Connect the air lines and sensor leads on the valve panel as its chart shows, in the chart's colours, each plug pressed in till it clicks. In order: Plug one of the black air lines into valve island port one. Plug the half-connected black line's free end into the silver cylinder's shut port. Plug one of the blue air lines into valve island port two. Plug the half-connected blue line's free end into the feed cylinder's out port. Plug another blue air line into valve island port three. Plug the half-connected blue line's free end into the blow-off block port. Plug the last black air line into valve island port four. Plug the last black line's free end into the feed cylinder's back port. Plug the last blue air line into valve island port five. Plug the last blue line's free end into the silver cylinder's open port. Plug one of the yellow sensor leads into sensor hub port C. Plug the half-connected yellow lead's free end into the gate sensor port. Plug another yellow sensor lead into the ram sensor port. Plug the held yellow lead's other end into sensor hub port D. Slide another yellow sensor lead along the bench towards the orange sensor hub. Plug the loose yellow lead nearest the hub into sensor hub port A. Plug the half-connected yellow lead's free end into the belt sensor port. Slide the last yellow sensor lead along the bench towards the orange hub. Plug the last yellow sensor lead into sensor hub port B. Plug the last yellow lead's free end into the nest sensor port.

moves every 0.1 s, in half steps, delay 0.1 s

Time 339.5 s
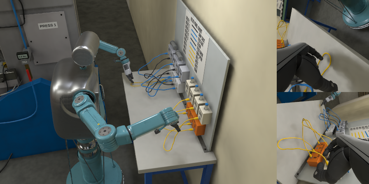C537 R544744498549587508485500599012t517528606i518566607m506543574e461713449 L476801691539588527485478596052t516499625i515407625m506457574e392725707

L498516436
L499506414
L502504402
R502500500 L506502400
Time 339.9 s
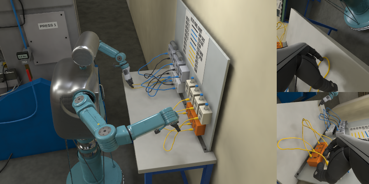C537 R544744498550587508485500599012t517528606i518566607m506543574e461713449 L476804677539588527484477596050t516499625i515411626m506457574e395725707

L510502400i501495500
L514502400i501494499
L514502400e584502497
L516502403i501494499e594500491
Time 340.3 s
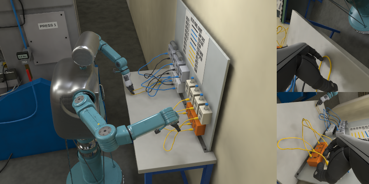C537 R544744498549587508485500599012t517528606i518566607m506543574e462713449 L479804657539588527485478596051t516499625i515410626m506457574e406726708

L518502403
L520502403
L524502403i501495500
L526502405
